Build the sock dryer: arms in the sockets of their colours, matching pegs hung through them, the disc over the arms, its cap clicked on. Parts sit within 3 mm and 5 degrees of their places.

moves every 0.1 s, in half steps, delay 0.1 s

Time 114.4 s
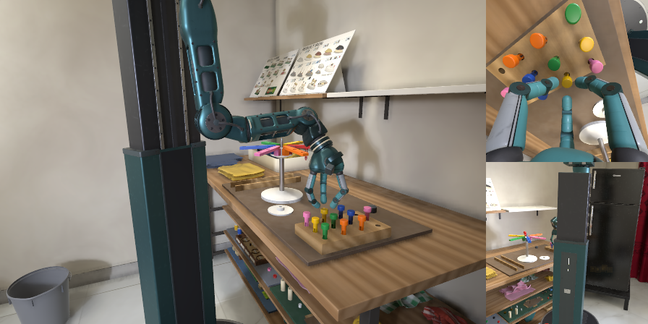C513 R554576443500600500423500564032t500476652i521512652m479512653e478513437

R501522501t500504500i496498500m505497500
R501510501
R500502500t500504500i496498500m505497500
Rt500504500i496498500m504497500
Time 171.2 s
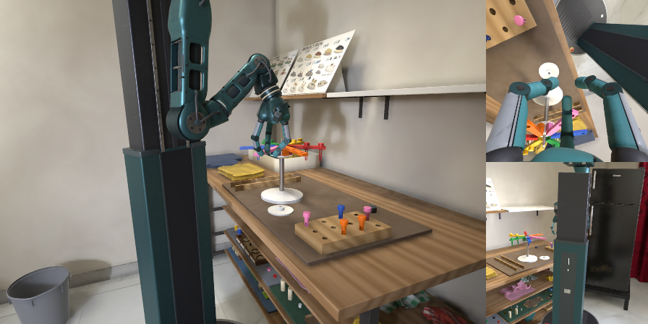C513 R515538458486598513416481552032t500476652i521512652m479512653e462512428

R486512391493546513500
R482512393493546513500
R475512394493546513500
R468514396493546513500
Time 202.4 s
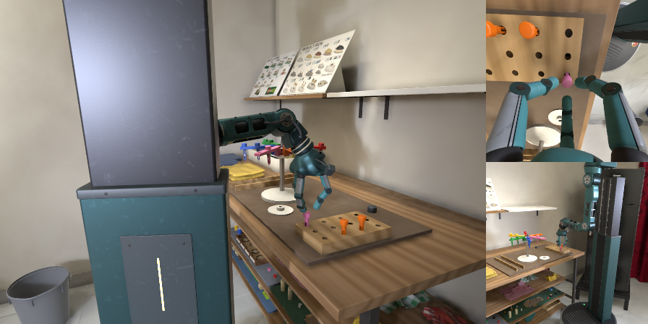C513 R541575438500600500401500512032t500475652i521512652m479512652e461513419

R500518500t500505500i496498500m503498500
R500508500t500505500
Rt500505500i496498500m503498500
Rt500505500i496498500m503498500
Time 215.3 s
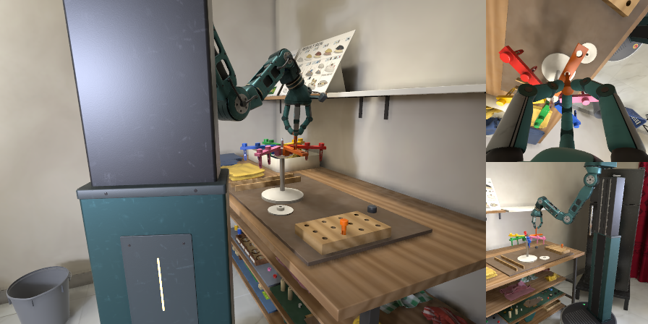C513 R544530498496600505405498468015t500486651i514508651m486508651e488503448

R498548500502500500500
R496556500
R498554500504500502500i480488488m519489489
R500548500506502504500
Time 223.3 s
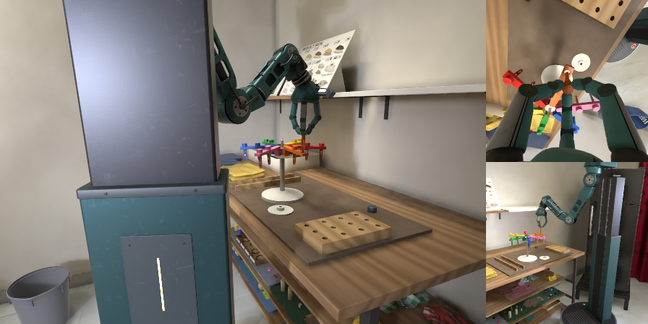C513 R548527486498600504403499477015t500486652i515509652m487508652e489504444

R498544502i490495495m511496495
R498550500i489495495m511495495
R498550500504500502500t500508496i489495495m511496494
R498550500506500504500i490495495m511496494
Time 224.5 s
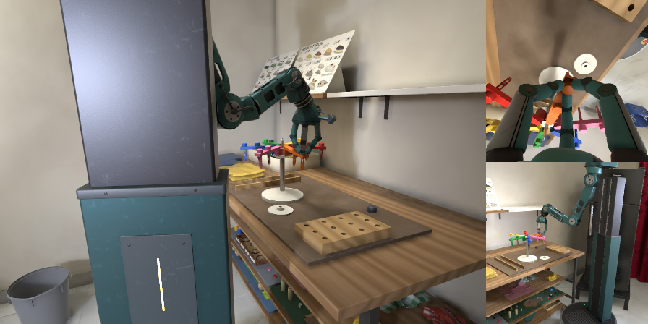C513 R548544487495599511403498477014t500486651i515509651m487508651e485507438

hold
Rt500514493i482490490m518489489
Ri481489490m519489489
hold
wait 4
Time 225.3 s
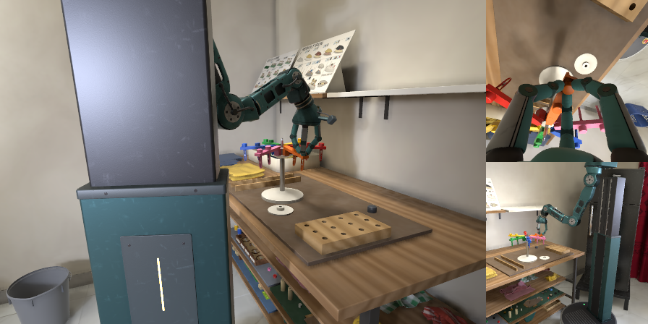C513 R548544487495599512403498477014t500486651i515509651m487508651e485507438

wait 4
R498508502494500500500t500510495i487492493m513492493
R498500504490500498500t500503499i496498499m504498499
R498492504490500496500t500499500i501500500m499500500
R498488504490500496500t500499500m499501500
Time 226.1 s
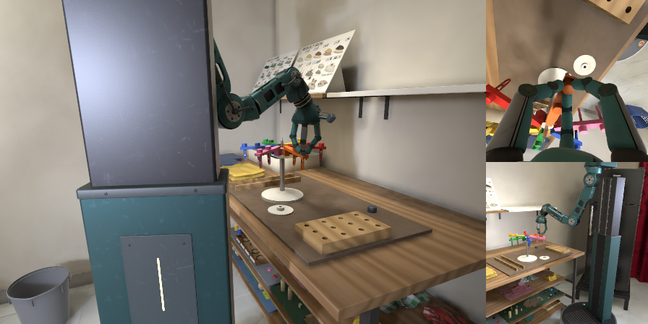C513 R548543487496600506403498477017t500485652i516509652m486508652e485507440

R498490502t500498499i501500499m498501499
R498496500t500498499i501501499
Rt500493500i505503500m495503500
Rt500493501m495503501
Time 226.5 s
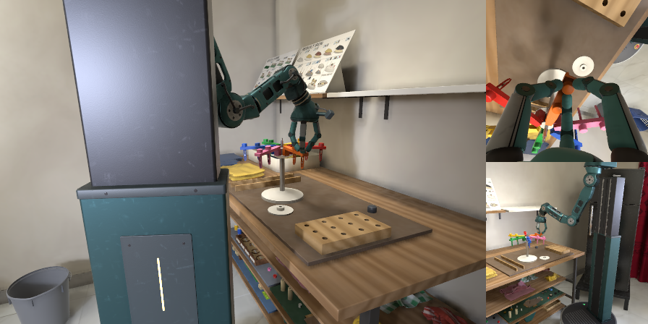C513 R548542487497600504403498477022t500481651i518511651m484509651e485506441

Ri503502501
Rm497502501
R500496500t500496500i502501501m495503501
R500478500t500495500i503502500m493504501
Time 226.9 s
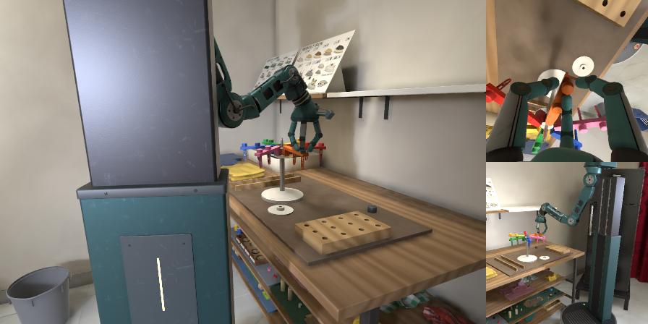C513 R548542487497600504403498477031t500476652i522512652m480511652e485506441

R494460496i503502500
R471454479498492496500i502501500m498501500
R442464463498482494500
R426496453498478494500
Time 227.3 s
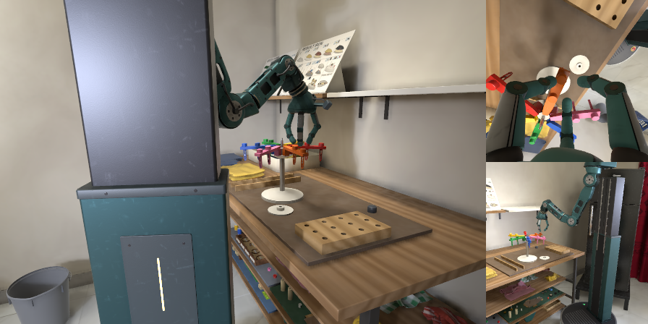C513 R542533483500600503404500471041t500472652i524514652m475515652e482508438

R424532452498478496500
R436564463498478500500
R453586478498480502500
R474598491500482500500
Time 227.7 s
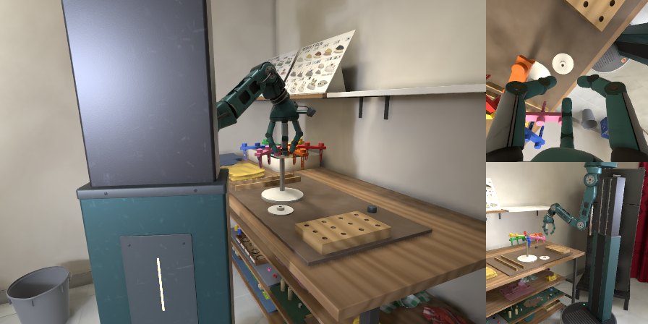C513 R528545475501600502410501456041t500471652i524514652m475515652e467512425

R486604503500482500500
R492604510502486500500
R499602518502486500500
R505598528502486500500
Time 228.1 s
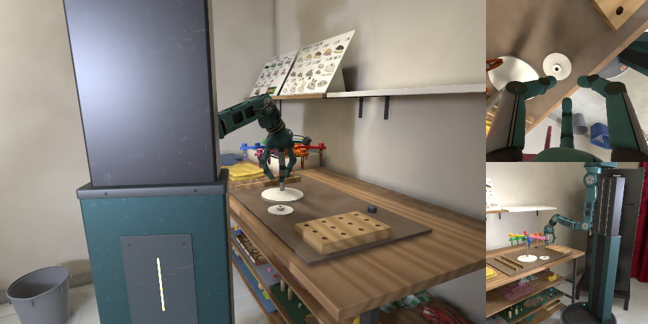C513 R526568477500600502416501445041t500471652i524514652m475515652e462513421

R512588533500488500500
R510570532498490500500
R505548526498492500500
R503524516498496500500
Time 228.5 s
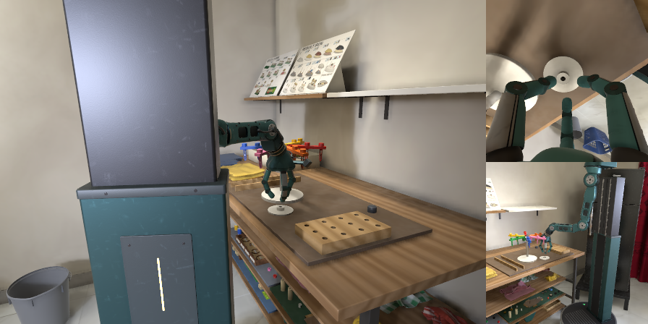C513 R528584483500600500421500439041t500471652i524514652m475515652e468512427

R500506504
hold
hold
hold
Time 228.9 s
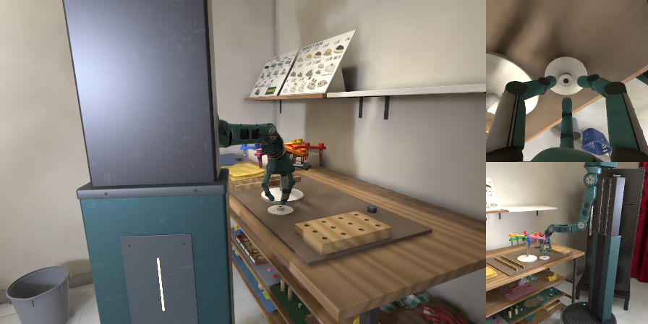C513 R527584484500600500421500438041t500471652i524514652m475515652e468512427

hold
R502516504
R502532504
R500534502500500498500
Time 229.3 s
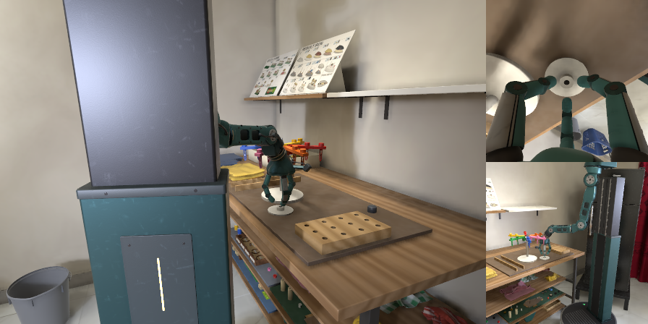C513 R528588484500600500421500438041t500471652i524514652m475515652e469512428

R500530502t500502500i498499500m502499500
R498518500t500504500i496498500m504498500
R498508500t500504500m504498500
Rt500504500i496498500m504498500
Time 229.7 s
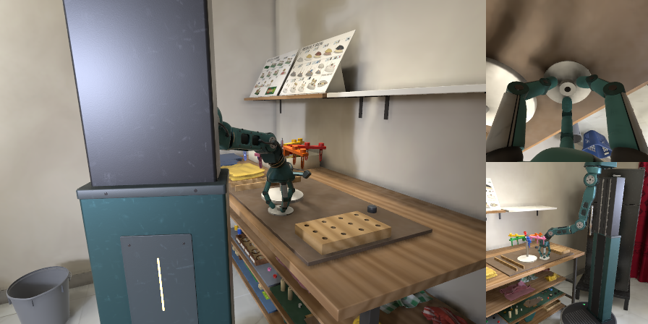C513 R528592485500600500421500438034t500475652i522512652m478513652e470512429

Rt500504500i497498500m504498500
Rt500504500i497498500
Rt500502499i497498499m503498499
Rt500509496i487492494m513493494
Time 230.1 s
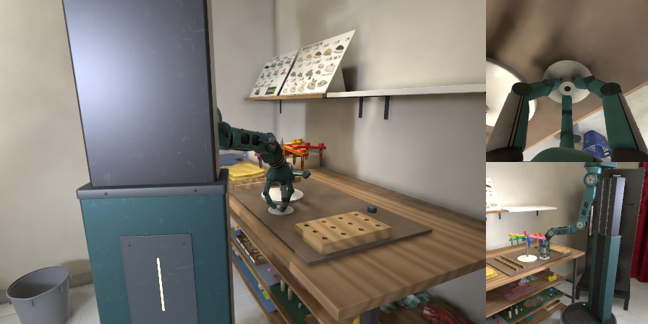C513 R528592485501600500421500438027t500479652i519511652m481511652e470512429

R500498498t500516492i479488488m520488488
R500476496502502500500t500517492i479488487m520488488
R500452492502504500500m518489489
R495426480502506500500t500516492i481489489m517490490
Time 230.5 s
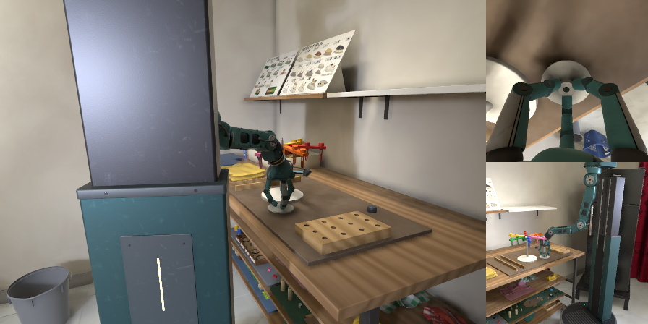C513 R528587484501600501420501439021t500480651i516509651m485509650e468512427

R493406470502510500500i482489489
R492398466500510500500t500515492i483489489m516490490
R495394470500510500500
R493390482500508502500
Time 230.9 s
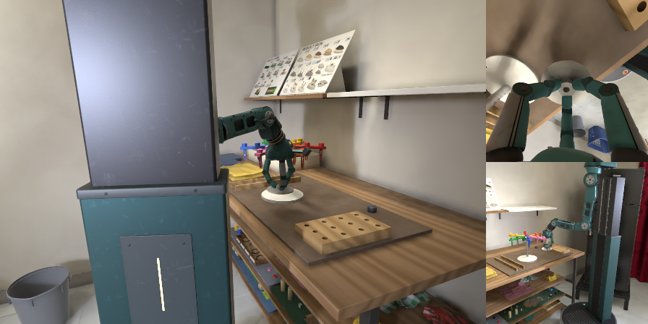C513 R526568478501600502417502445021t500480651i516509651m485509650e463513422

R494390494498506504500
R495392512t500516492i481488488m518489489
R497394530
R500404550500498502500t500517492i481488488m518488489
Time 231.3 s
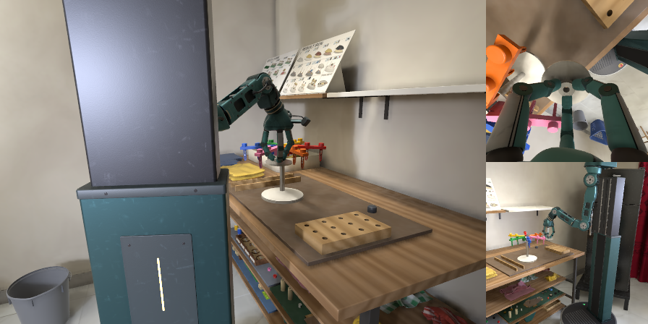C513 R525544478500600502415501448021t500480651i516509651m485509650e465513424

R505414568
R512432584i481488488m518488489
R519450595500498500500i481488488m517488489
R523470603t500516492i482488489m517488489
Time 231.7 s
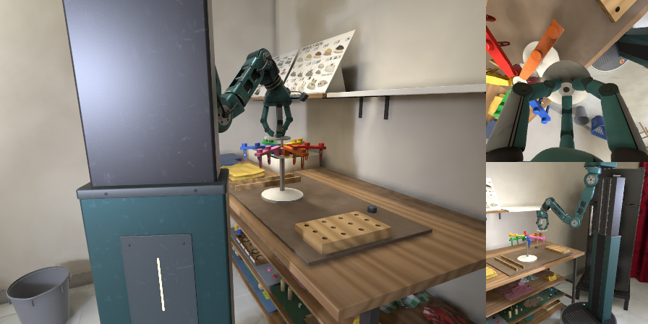C513 R527526497500600502416501446021t500480651i516509651m485509650e479507444

R527488605i482488489m517488490
R529508599498498500500i482488489m516488490
R526524585i483488489m516488490
R517530555i483488489m516488490
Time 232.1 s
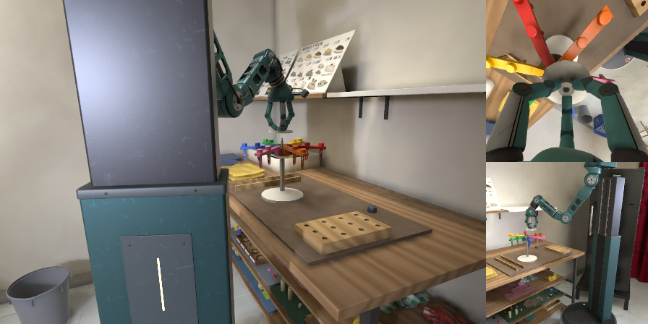C513 R533527518499600500416499446021t500480651i516509651m485509650e486499459

R507530526500500498500i483488489m516488490
R504520506i483488489m516488490
Ri483487489m516488490
R500500498i483487489m516488490
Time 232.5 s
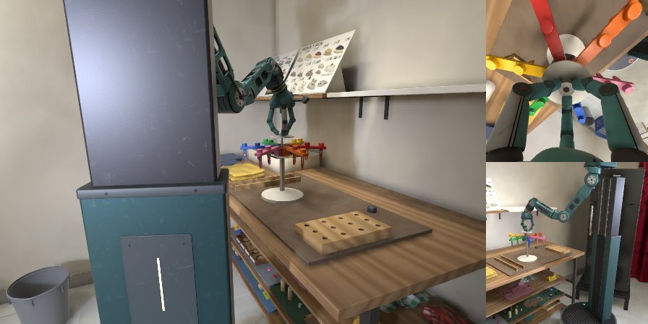C513 R534531521500600500416500446021t500480651i516509651m485509650e486498460

Ri483487489m516488490
Ri483487489m516488490
R498504502500500496500i483487489m516488490
R496504504500500494500i483487489m516488490
R496502502i483487489m516488490
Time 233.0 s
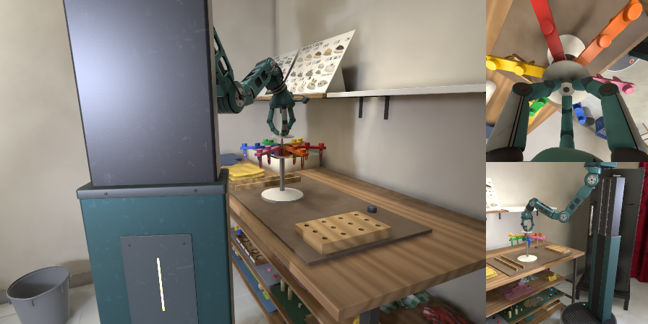C513 R534532522502600500416501446021t500480651i516509651m485509650e485498460

R498502500i483487489m516487490
R500508500i484487489m516487490
R500516500i484487490m515487490
R500520500i484487490m515487490
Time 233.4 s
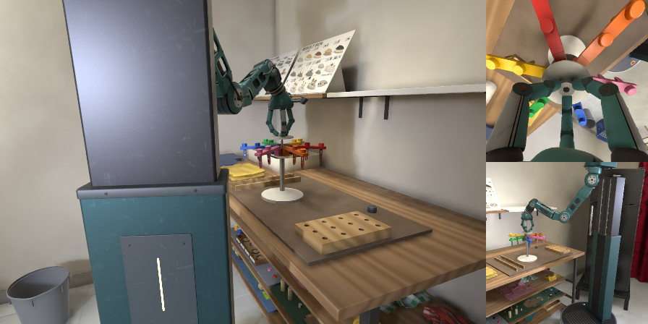C513 R534533522503600500416502446021t500480651i516509651m485509650e485499459

R500518500i484487489m515487490
R500510500i484486489m515487490
Ri484486489m515487490
R500500500i484486490m515487490
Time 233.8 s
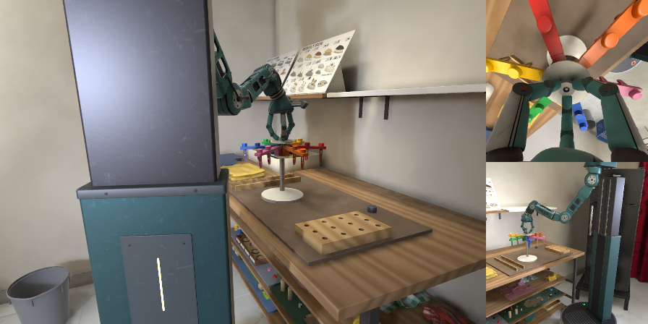C513 R534536522503600500416502446021t500480651i516509651m485509650e485499459

Ri484486490m515487490
R500502500i484486490m515487490
R498510500i484486489m515487490
R498516500t500512495i488489493m511490493
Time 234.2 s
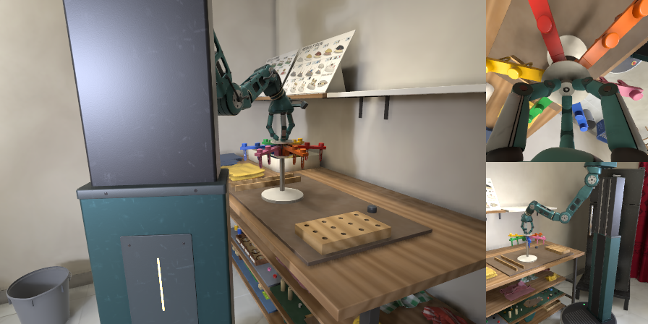C513 R534537522503600500416502446021t500480651i516509651m485509650e484499458

R500512500t500504498i496496498m504496498
R500506500t500499500i501500500m499500500
R500502500t500499500
Rt500498500i501501500m499501500
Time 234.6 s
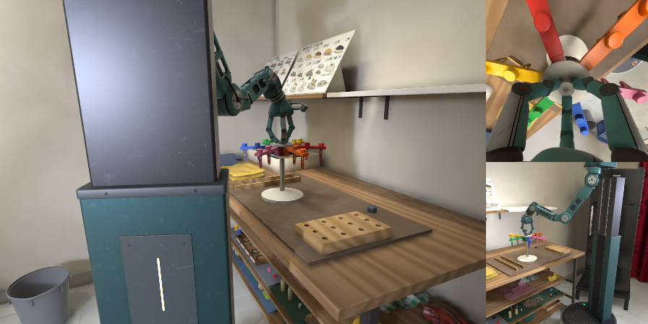C513 R534539522503600500416502446024t500478651i517510651m483510651e484499458

Rt500498500i502501500m498501500
Rt500497500i503502500m497502500
Ri504502500
Ri502501500
R500496500
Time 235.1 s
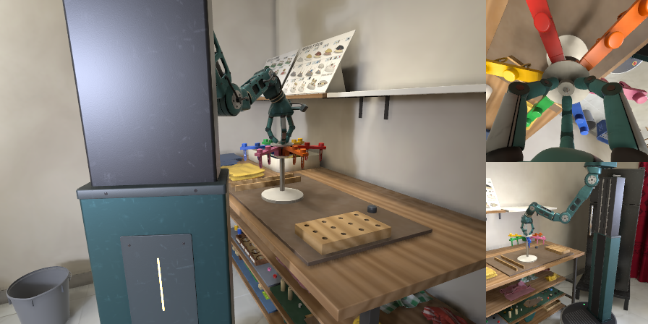C513 R534539522503600500416502446031t500475652i520512651m480511651e484500458

R500476500
R500454494t500499500i502501500m498501500
R498448466500504502500t500498500i503502501m497502501
R499458432500508504500
